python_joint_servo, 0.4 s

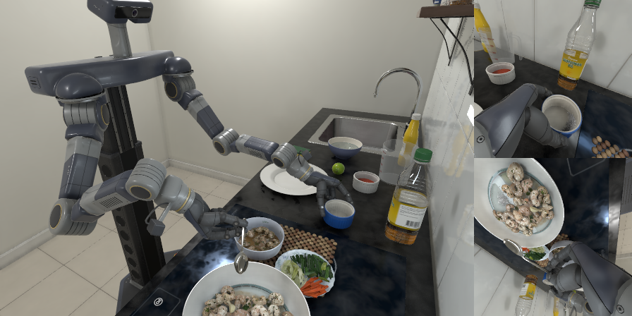R joints 52 49 -50 89 -116 76 -15, 620 -236 1071, 85 52 -11, -18 9 -98, 0, tips 15 41 124, 24 51 125, 7 51 125, -10 43 56, -22 42 51. L joints -2 50 -21 45 -9 -42 87, 779 89 955, 50 -48 -72, -71 -71 -2, 79, tips 14 1 125, 23 -95 126, 6 -91 126, -10 -43 56, -22 -42 51. Torso joints 640. Camera 869 -662 1489, -46 77 -44, 87 50 -3
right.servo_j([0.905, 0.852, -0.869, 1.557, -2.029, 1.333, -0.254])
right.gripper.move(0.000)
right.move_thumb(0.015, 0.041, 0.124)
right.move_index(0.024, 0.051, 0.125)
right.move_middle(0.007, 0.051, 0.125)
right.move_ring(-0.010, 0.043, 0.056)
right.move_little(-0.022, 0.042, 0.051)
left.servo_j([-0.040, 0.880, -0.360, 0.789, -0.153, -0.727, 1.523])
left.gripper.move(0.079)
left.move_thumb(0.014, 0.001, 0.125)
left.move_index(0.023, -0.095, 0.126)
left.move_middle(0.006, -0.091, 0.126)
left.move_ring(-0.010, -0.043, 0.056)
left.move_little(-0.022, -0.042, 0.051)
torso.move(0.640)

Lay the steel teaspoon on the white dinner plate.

right.servo_j([0.901, 0.837, -0.869, 1.582, -2.071, 1.341, -0.259])
right.move_thumb(0.018, 0.069, 0.110)
right.move_index(0.019, 0.036, 0.118)
right.move_middle(0.004, 0.036, 0.115)
right.move_little(-0.021, 0.042, 0.051)
left.servo_j([-0.039, 0.879, -0.360, 0.794, -0.152, -0.731, 1.522])
left.gripper.move(0.064)
left.move_thumb(0.016, -0.017, 0.126)
left.move_index(0.023, -0.091, 0.127)
left.move_middle(0.007, -0.079, 0.125)
left.move_little(-0.021, -0.042, 0.051)
